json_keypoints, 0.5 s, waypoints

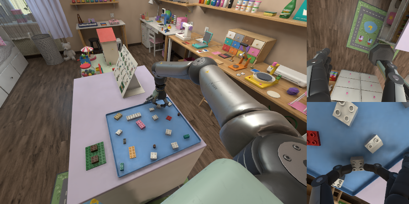R 650 -413 25, 1 0 -100, 80 59 1, 23, tips 0 -21 129, 23 102 129, 0 20 131, -23 102 129. L 421 557 331, 0 0 -100, 0 -100 0, 126, tips 0 76 145, 23 -74 147, 0 -74 147, -23 -74 147. Base. Head -32 43. Camera 125 -43 673, 62 -38 -69, -52 -85 0
{"right": {"points": [648.8, -413.7, 145.5, 632.6, -426.0, 25.3, 667.3, -400.4, 25.7], "thumb": [0.0, -21.2, 129.1], "index": [23.0, 101.9, 129.5], "middle": [0.0, 19.6, 130.7], "ring": [-23.0, 102.1, 129.4]}, "left": {"points": [421.7, 556.8, 451.2, 421.4, 483.5, 331.3, 421.4, 629.6, 331.1], "thumb": [0.0, 75.7, 144.9], "index": [23.0, -74.1, 146.5], "middle": [0.0, -74.1, 146.5], "ring": [-23.0, -74.1, 146.5]}, "base": [0.0, 0.0, 0.000], "head": [-0.550, 0.759]}

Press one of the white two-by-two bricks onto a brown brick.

{"right": {"points": [648.3, -414.7, 144.8, 640.4, -420.8, 24.7, 658.4, -407.6, 24.9], "thumb": [0.0, -14.9, 129.1], "index": [23.0, 101.7, 129.6], "middle": [0.0, 12.0, 130.8], "ring": [-23.0, 102.4, 129.2]}, "left": {"points": [421.6, 556.8, 451.1, 421.4, 483.6, 331.2, 421.4, 629.7, 331.0]}}
